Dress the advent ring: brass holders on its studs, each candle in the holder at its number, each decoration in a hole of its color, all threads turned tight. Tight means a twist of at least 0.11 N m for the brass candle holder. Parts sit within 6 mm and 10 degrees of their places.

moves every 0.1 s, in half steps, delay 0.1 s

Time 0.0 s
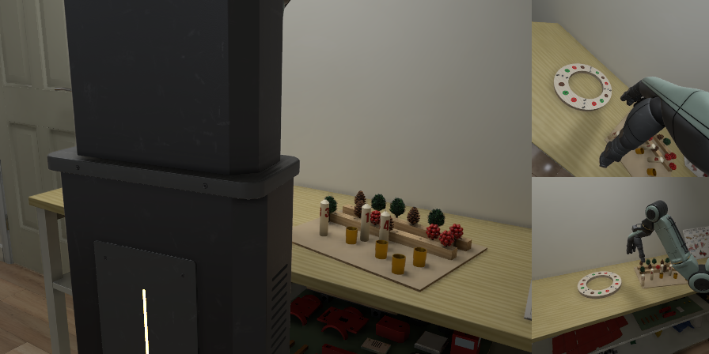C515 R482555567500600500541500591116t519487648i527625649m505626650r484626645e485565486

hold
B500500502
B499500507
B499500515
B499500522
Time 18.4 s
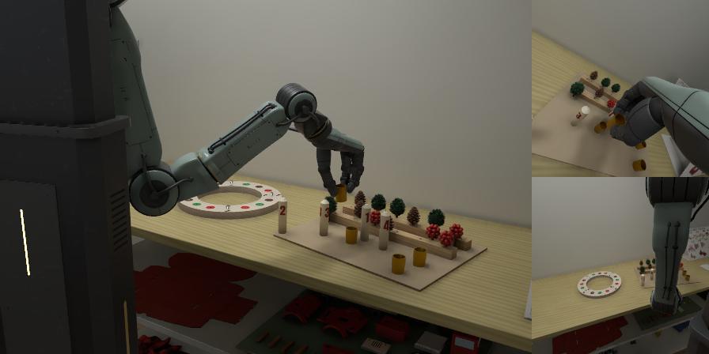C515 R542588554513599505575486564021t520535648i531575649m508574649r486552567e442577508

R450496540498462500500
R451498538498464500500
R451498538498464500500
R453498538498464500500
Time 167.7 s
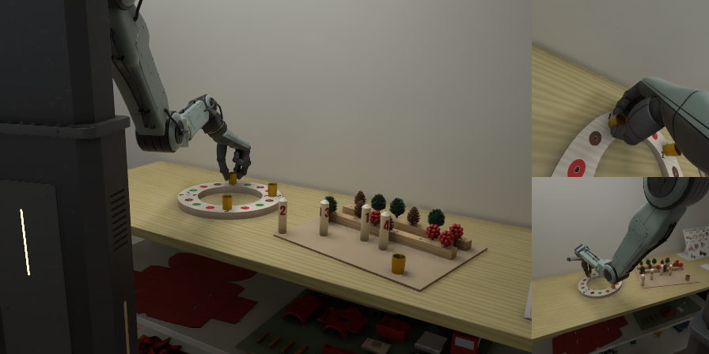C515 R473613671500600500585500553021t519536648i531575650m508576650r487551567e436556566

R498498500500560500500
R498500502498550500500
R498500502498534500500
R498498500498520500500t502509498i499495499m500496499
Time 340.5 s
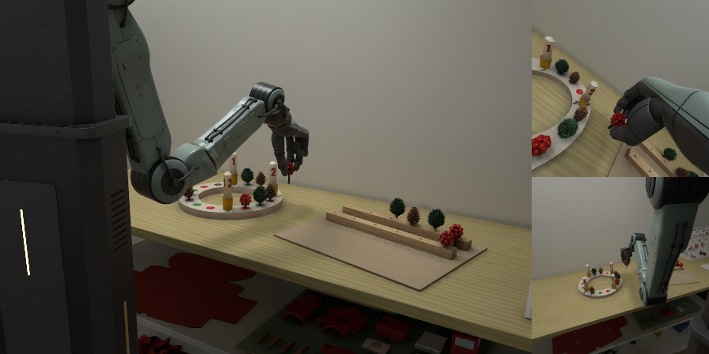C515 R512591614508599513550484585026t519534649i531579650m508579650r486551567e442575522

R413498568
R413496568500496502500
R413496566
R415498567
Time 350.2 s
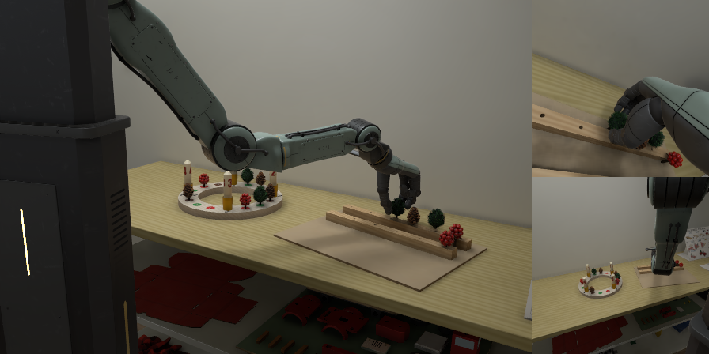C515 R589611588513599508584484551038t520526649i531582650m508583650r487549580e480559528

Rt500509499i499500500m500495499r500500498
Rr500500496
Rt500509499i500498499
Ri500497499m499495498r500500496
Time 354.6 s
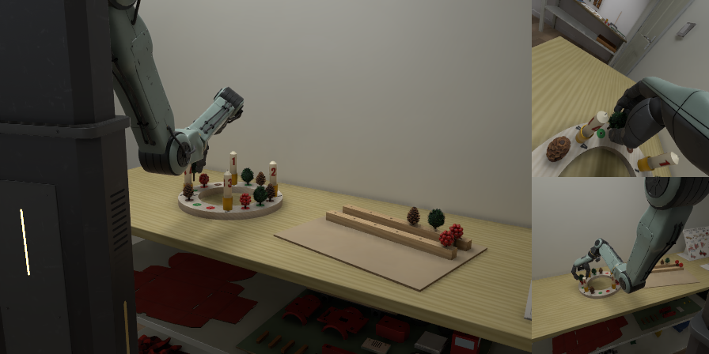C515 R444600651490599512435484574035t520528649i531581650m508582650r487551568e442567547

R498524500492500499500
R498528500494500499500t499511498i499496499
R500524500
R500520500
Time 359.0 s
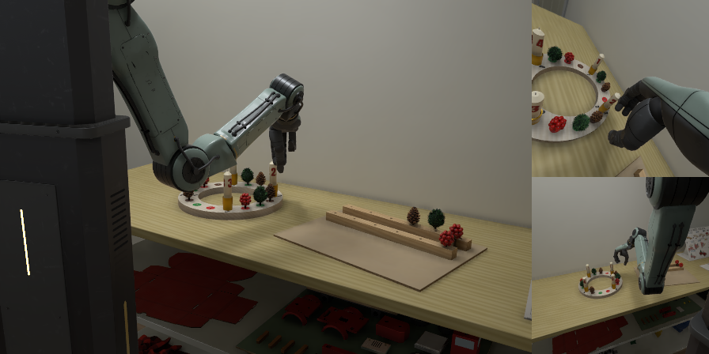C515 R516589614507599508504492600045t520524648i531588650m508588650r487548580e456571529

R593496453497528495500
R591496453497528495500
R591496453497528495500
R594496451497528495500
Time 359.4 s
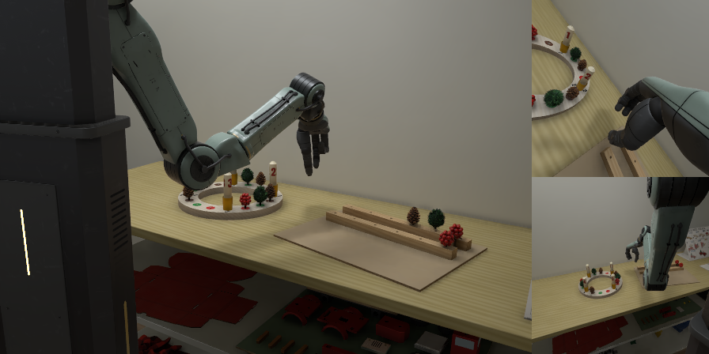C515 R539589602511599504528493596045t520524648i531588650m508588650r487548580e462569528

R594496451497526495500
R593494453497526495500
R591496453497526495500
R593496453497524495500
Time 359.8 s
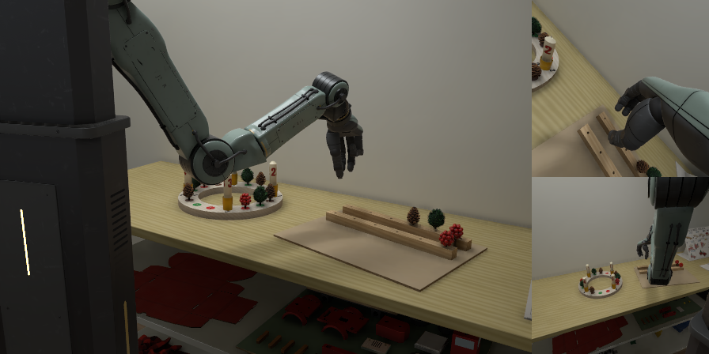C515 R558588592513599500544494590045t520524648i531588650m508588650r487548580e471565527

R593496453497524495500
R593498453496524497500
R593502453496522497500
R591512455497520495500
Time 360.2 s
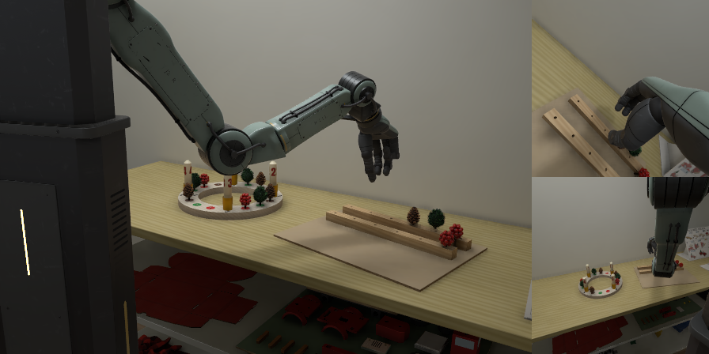C515 R579587582514599495559496581045t520524648i531588650m508588650r487548580e481559526

R587524456497520495500
R571540464496518497500
R551552474496512497500
R529552487
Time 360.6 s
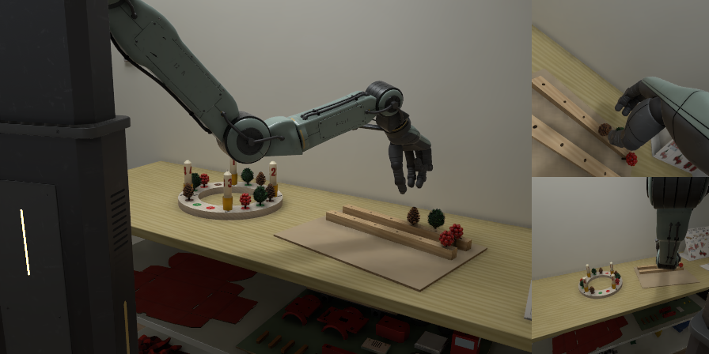C515 R595596573514599491569497573045t520524648i531588650m508588650r487548580e489553526

R511544498500502498500
R500528502
hold
hold
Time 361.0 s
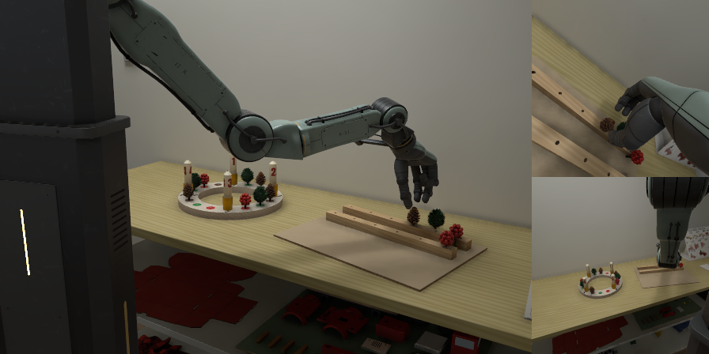C515 R596602573514599491569497572045t520524648i531588650m508588650r487548580e489553525

hold
R500512500
R500526500
R500534500
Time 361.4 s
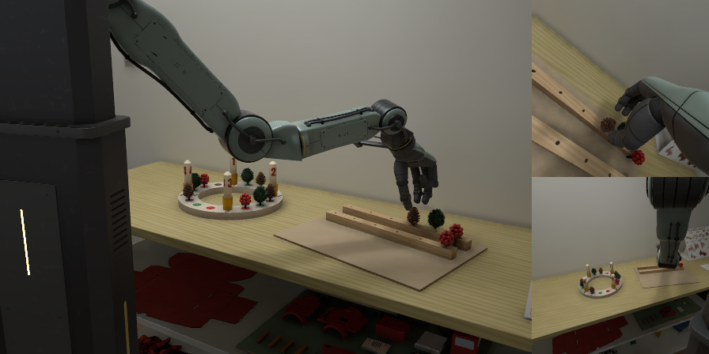C515 R596605573514599491569497572045t520524648i531588650m508588650r487548580e489553525

R500534500
R500530500
R500524500t500501500i500498500m500499500
R500514500t500504500i500495500m500495500
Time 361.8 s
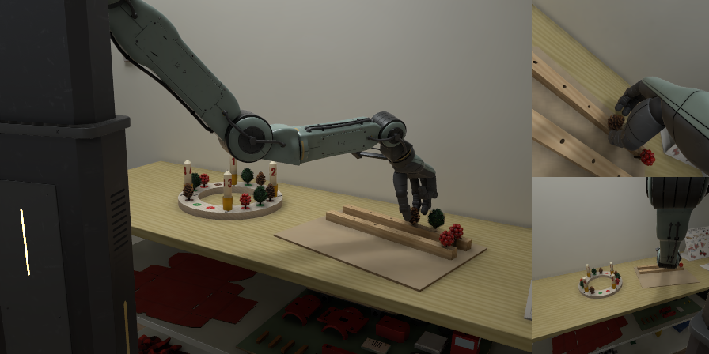C515 R596611573514599491569497572045t520525648i531587650m508588650r487548580e489553525

R500508500
Rt500504500i500495500m500495500
Rt500503500i500495500m500495500
R500500502t500503500i500495500m500495500
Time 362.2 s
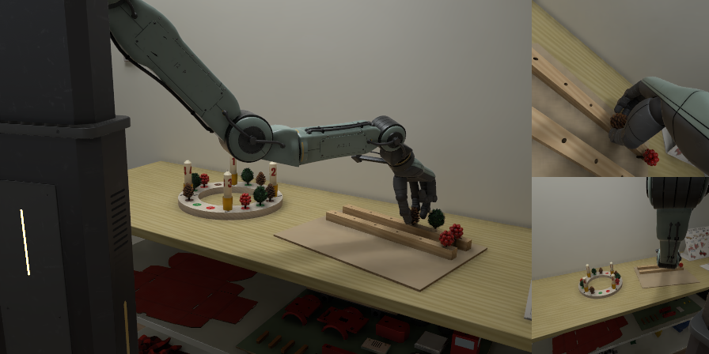C515 R596612573514599491569497572033t520529648i531581650m508582650r487548580e489553525

Rt500503500i500495500m500495500
Rt500503500i500495500m500495500
R500500498t500499500i500499500m500495500
Rt500502500i500499500m500500499
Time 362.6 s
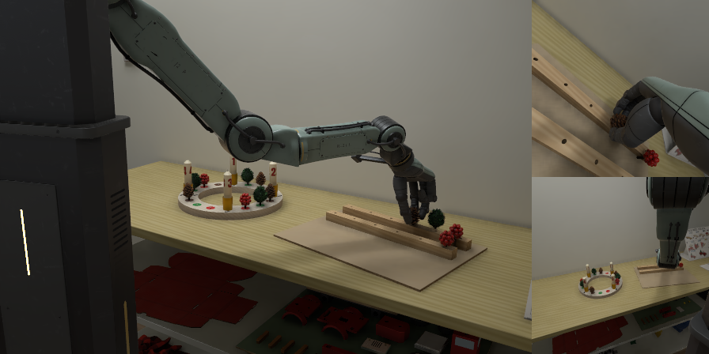C515 R596612573515599491569497572028t520530649i531577650m508577650r487548580e489553525

R498502500t500507499i499497499m500499499r500500498
Rt500508499r500500496
hold
R500498500t501508499i500495499m500496499r500500496
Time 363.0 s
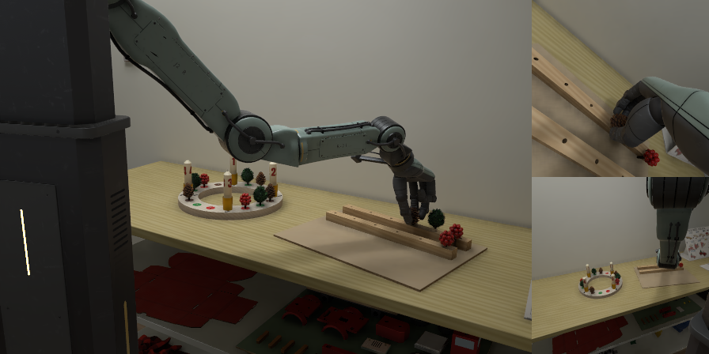C515 R596613573514599491569497572027t519531649i531577650m508577650r487548576e489553525

R500484500r500500497
R500464500i499494499r500500497
R498440502t501508498r500501497
R493422505500498500500r500501497
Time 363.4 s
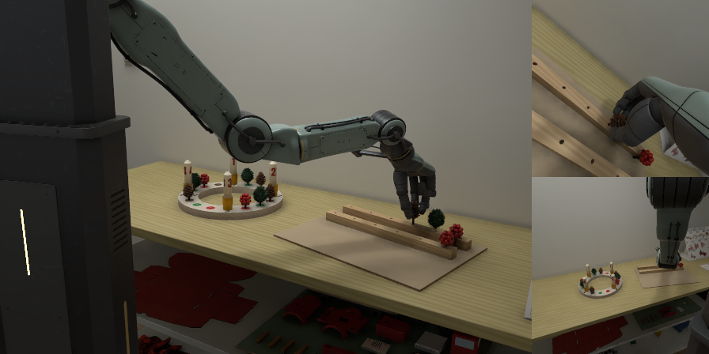C515 R596605573515598491569496572026t519531649i531576650m508576650r487549572e489553525

R477412516500492500500t501509498m500496499r500501497
R461412528500488500500t502510498i499494498r500501497
R442424541500482500500t502511498
R430438553500476502500r500501498
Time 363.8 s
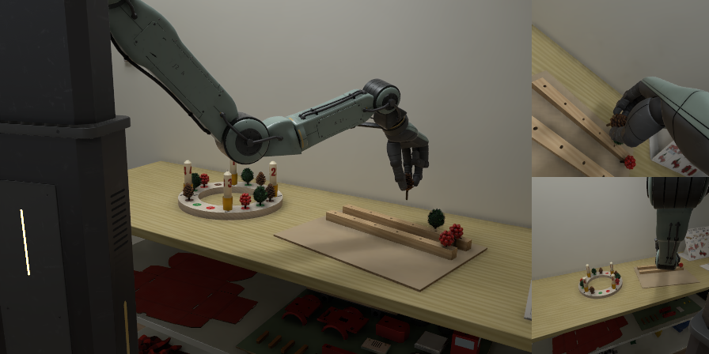C515 R586585580517598493561495579026t520531649i531576650m508576650r487550569e486555527

R421456559498474502500r500502499
R416470561500472502500
R412480562500470502500
R412486564500470502500
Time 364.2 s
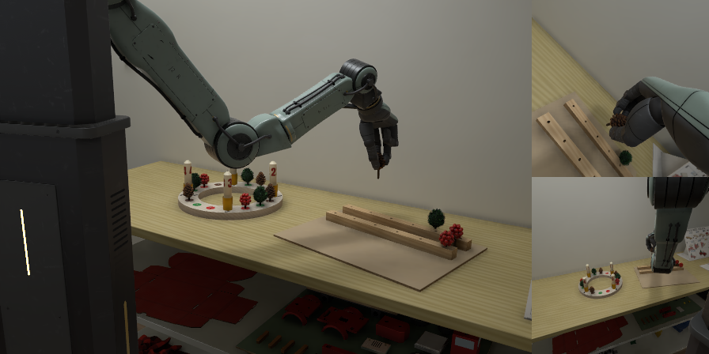C515 R570579591518598495545496589026t520532649i531577650m508576650r487552568e480558530

R411492566500470502500
R409496566500468502500
R412498564500466502500
R412496564502466502500
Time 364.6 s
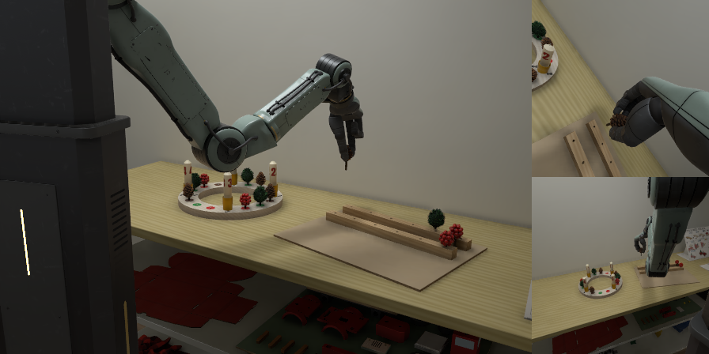C515 R550578605519598499523497597026t520532649i531577650m508576650r487552568e473561534

R412498564502468502500
R410498564500468502500
R409498566500466502500
R412496564502466502500
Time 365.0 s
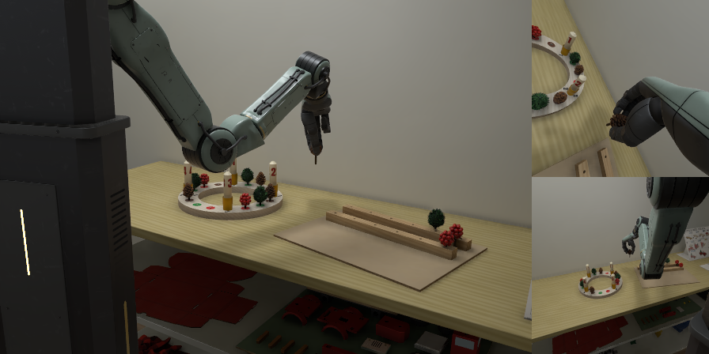C515 R531577619518598503498497600026t520532649i531577650m508576650r487552568e468562539

R414496564502466502500
R414496564500468500500
R414496562500468500500
R414496562502466502500
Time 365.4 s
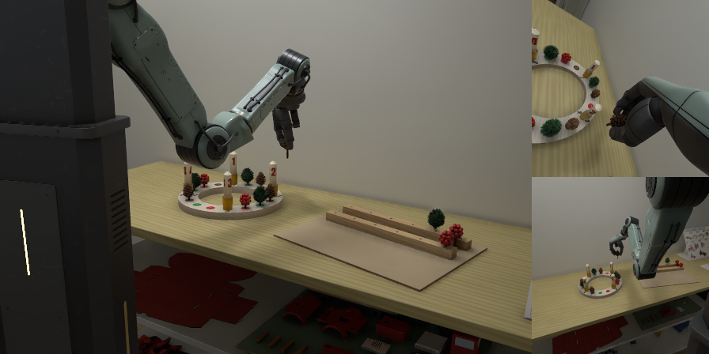C515 R511577633517598507474497596026t520532649i531577650m508576650r487552568e464561545

R412496562502466502500
R412498562500468502500
R414498564500468500500
R414498564502468500500
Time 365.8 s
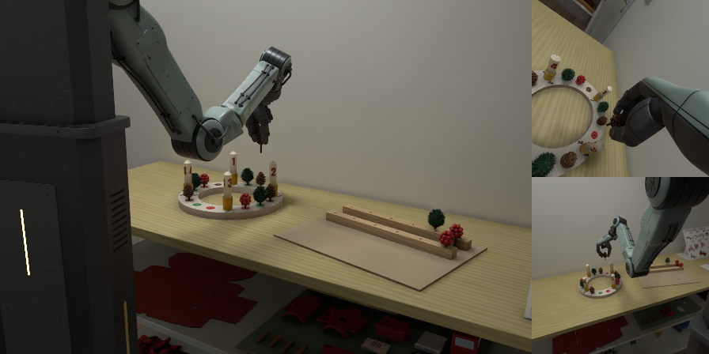C515 R492576647514598511450497587026t520532649i531577650m508576650r487552568e460558554

R414500562502468502500
R414504562502468502500
R416516561500470500500
R421528557500472500500
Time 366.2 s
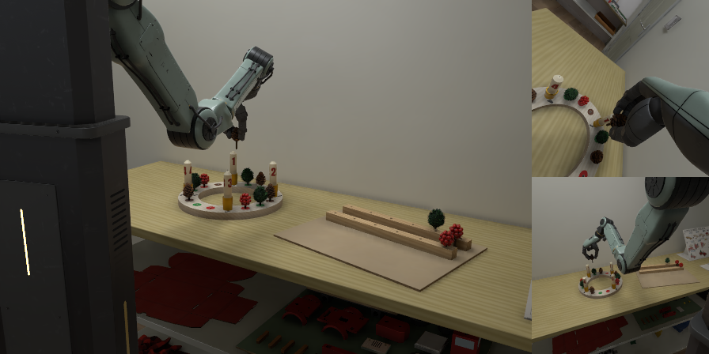C515 R472578661511598514431497572026t520532649i531577650m508576650r487552568e455554563

R437544546502478500500
R458560531502484502500
R479574515
R495580505502498500500
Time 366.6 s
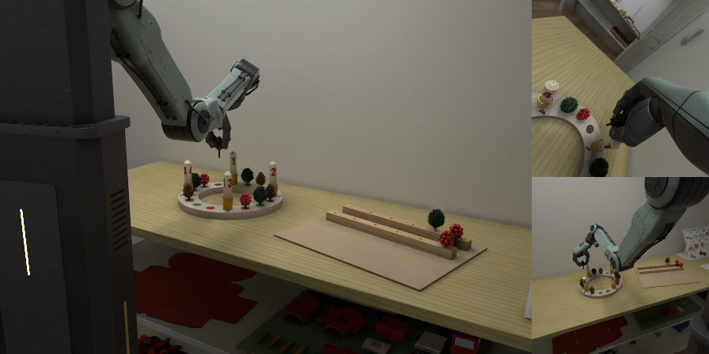C515 R462590668508599515422497563026t520532649i531577650m508576650r487552568e452552567

R500570500
R500548498
R500526498
hold
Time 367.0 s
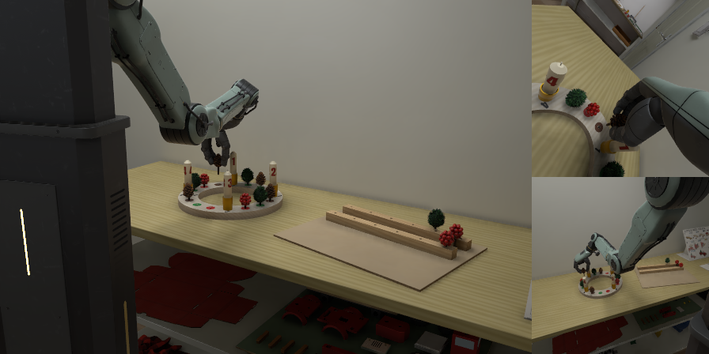C515 R462601668508598515422497563026t520532649i531577650m508576650r487552568e451554565

hold
hold
R498512500
R498524500
R498526500
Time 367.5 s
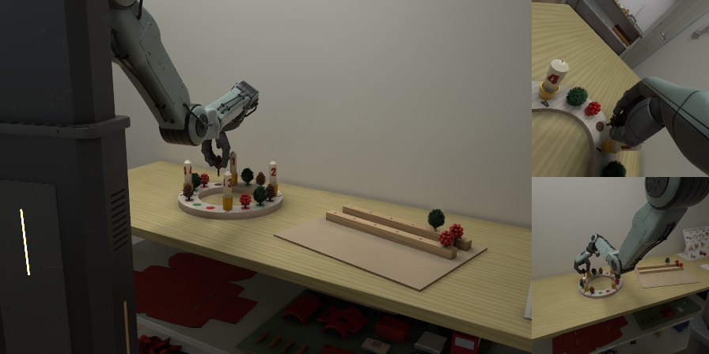C515 R462603668508598516422496563026t520532649i531577650m508576650r487552568e451554565

R498522500
R498520500
R500516500
R500512500
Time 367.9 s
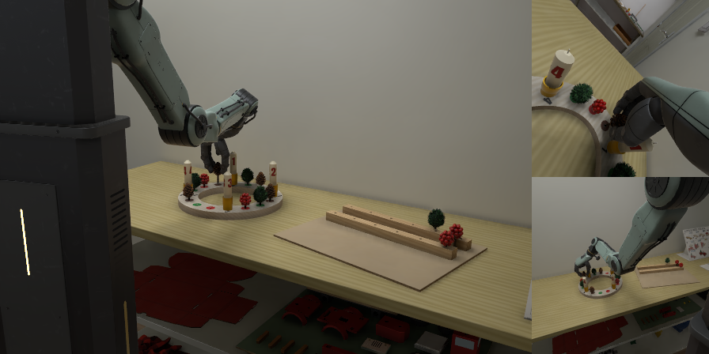C515 R461608668508598516422496563026t520532649i531577650m508576650r487552568e451554565

R500510500
hold
hold
hold
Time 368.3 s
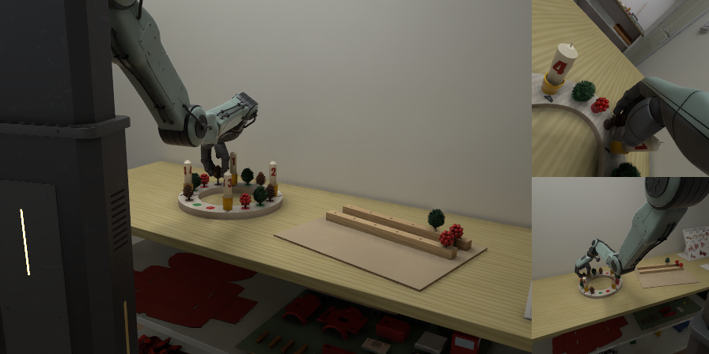C515 R461610668508598516422496563026t520532649i531577650m508576650r487552568e451554565

R500508500
R500514500
R500512500
R500508500498500500500t501508498i500496499m500497499
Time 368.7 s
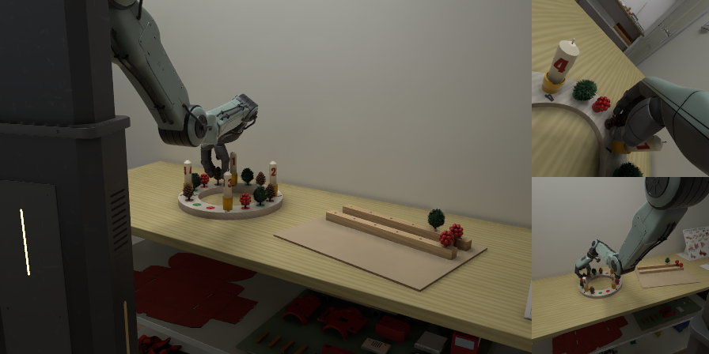C515 R461612668508598516422496563026t520532649i531577650m508576650r487552568e451554565

R500506500t500503500i500498500m500499500
R500504500t500499500i500501500m500501500
hold
Rt500499500i500501500m500501500
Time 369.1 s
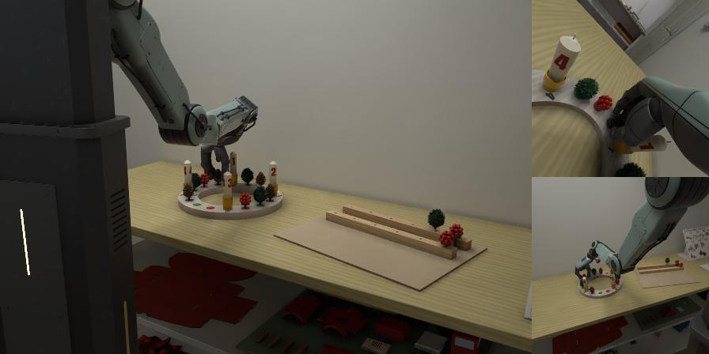C515 R461613668508599515422497563029t520530649i531578651m508577650r487552568e451554565

Ri500501500m500501500
Rt500497500i500503500m500503500
Rt500494500i500508500m500508500r500498503
Rt500496500i500506500m500507500r500497507
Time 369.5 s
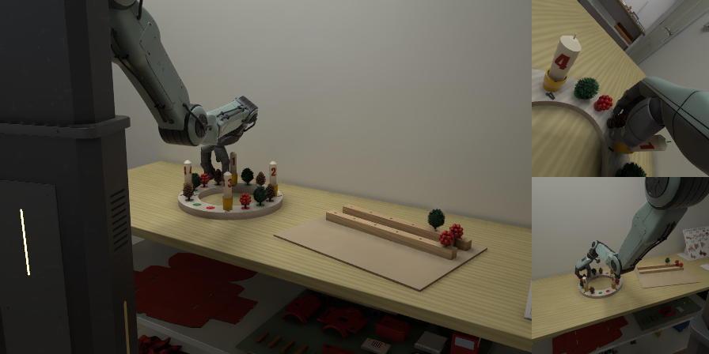C515 R461613668508599515422497563033t519528649i531580650m508580650r487552568e451554565

Rt500499500m500504500r500497508
Rt500502500r500499507
R500494500r500499505
R500476500r500500503
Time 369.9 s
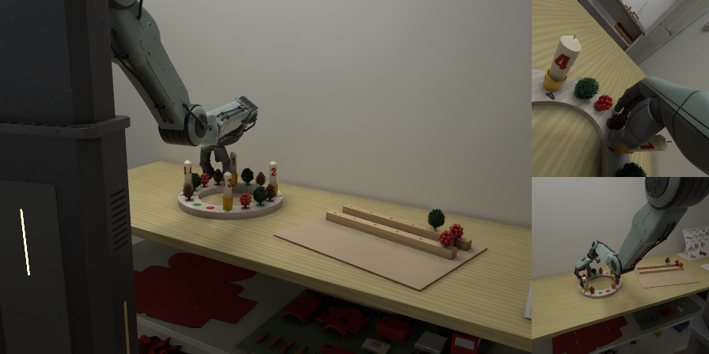C515 R461613668508599515422497563040t519526649i531585651m508585650r487549577e451554565

R500454498t500499500i500501500m500501500
R505434497500502500500t500498500i500503500m500502500r500500501
R510422492500506500500
R526422476500514500500
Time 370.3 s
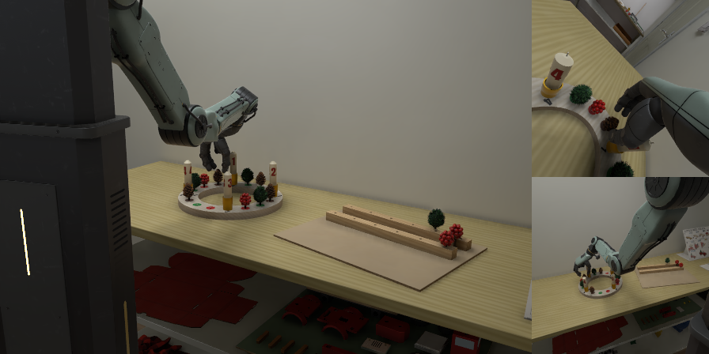C515 R462601668509598515423497564043t519526649i531587651m508587650r487548579e451554564

R544432459500522500500
R558448445500530500500
R565464438498534502500
R568480435498536502500
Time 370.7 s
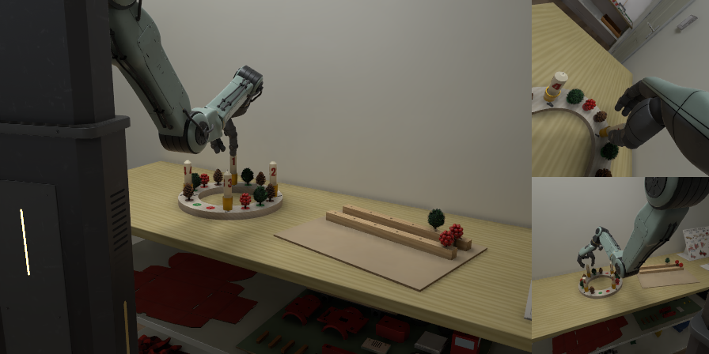C515 R472588658511598514436496577044t519525649i531588651m508587650r487548580e453560556

R570490435498538500500
R568494437498538500500
R567498439500538500500
R567500439500538500500
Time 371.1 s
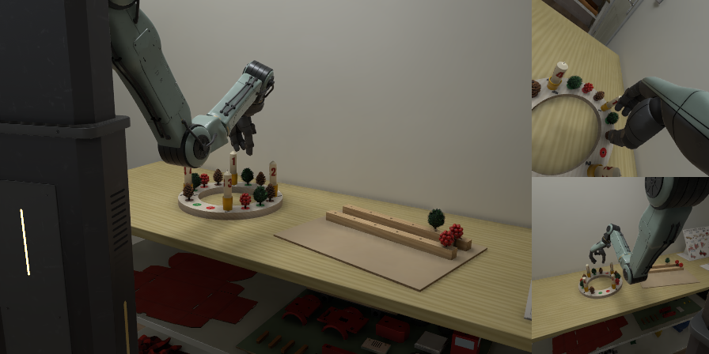C515 R490585643514598510464496593044t519525649i531588651m508587650r487548580e454565546

R565500438498536500500
R565498440498536500500
R565500440498538498500
R565500440498538498500
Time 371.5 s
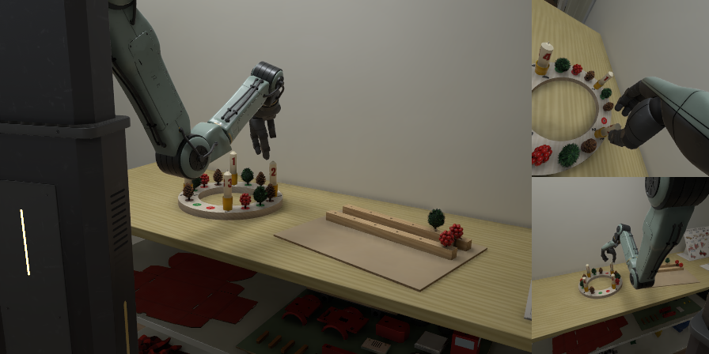C515 R503585631516599506487496599044t519525649i531588651m508587650r487548580e454568538

R563498442498536500500
R563498442498536500500
R565500442500536500500
R565498442500536498500
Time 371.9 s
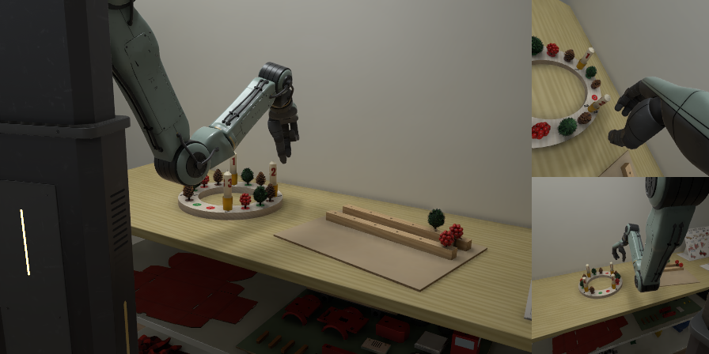C515 R517584618517599501515497599044t519525649i531588651m508587650r487548580e455570533

R563498442498538498500
R563498442498538500500
R563498442498536500500
R565498442498536498500
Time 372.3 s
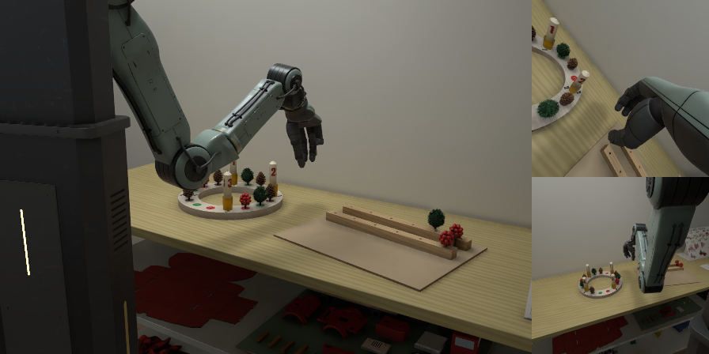C515 R531584605516599496543497590044t519525649i531588651m508587650r487548580e457570529

R565498442498538498500
R563498442498538500500
R565498440500536500500
R567498441500536498500
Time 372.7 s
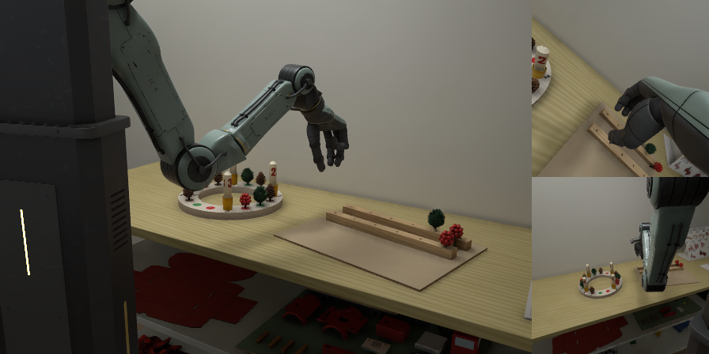C515 R545584592514599491566497575044t519525649i531588651m508587650r487548580e460569528

R567498441498536498500
R565498440498536500500
R565498438498538500500
R567496439498538498500
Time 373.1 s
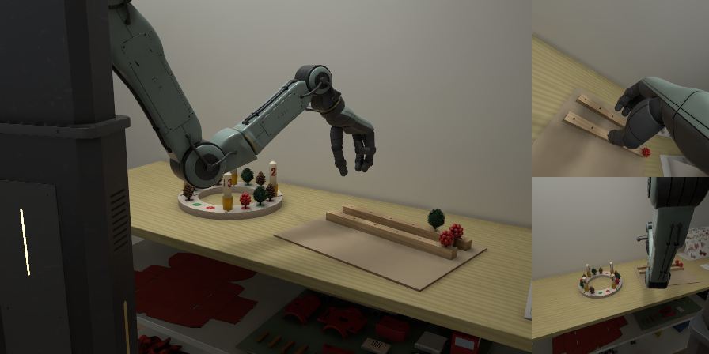C515 R560583578511599488584497553044t519525649i531588651m508587650r487548580e466567527

R569498439498536498500
R570498437498536498500
R570498437498536500500
R572500437500536500500
